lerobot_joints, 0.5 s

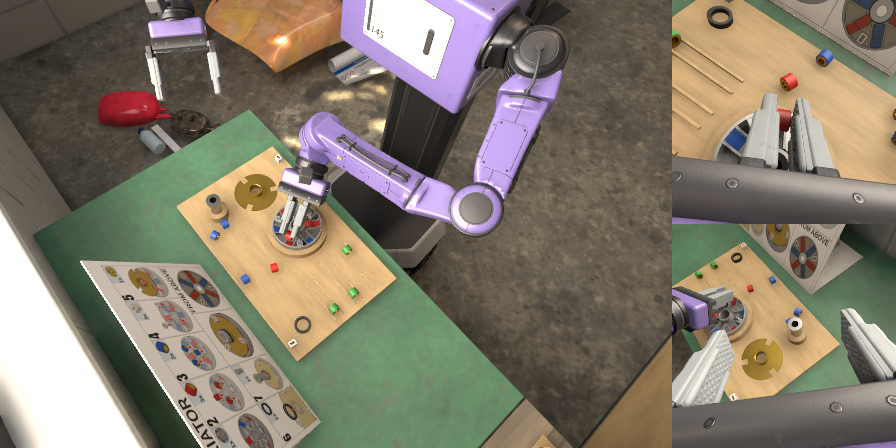R joints 65 82 124 122 92 56 -34, 510 -210 1068, 48 64 -59, 80 -60 0, 94. L joints 62 23 90 108 -32 125 57, 523 57 866, 74 26 -61, 34 -94 0, 15. Torso joints 734. Base. Camera 791 377 1714, -36 -27 -89, -67 74 5
{"right_j1.pos": 65.1, "right_j2.pos": 82.0, "right_j3.pos": 123.7, "right_j4.pos": 122.2, "right_j5.pos": 92.1, "right_j6.pos": 55.6, "right_j7.pos": -33.5, "right_grip.pos": 100, "left_j1.pos": 62.1, "left_j2.pos": 23.1, "left_j3.pos": 90.3, "left_j4.pos": 108.2, "left_j5.pos": -32.5, "left_j6.pos": 125.2, "left_j7.pos": 57.3, "left_grip.pos": 16, "t1.pos": 734.0, "forward.pos": 0.0, "left.pos": 0.0, "turn_left.pos": 0.0}

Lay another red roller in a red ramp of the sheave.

{"right_j1.pos": 65.1, "right_j2.pos": 82.0, "right_j3.pos": 123.7, "right_j4.pos": 122.2, "right_j5.pos": 92.1, "right_j6.pos": 55.6, "right_j7.pos": -33.5, "right_grip.pos": 100, "left_j1.pos": 62.2, "left_j2.pos": 21.1, "left_j3.pos": 88.1, "left_j4.pos": 106.9, "left_j5.pos": -34.6, "left_j6.pos": 128.9, "left_j7.pos": 58.8, "left_grip.pos": 13, "t1.pos": 734.0, "forward.pos": 0.1, "left.pos": 0.0, "turn_left.pos": 0.0}
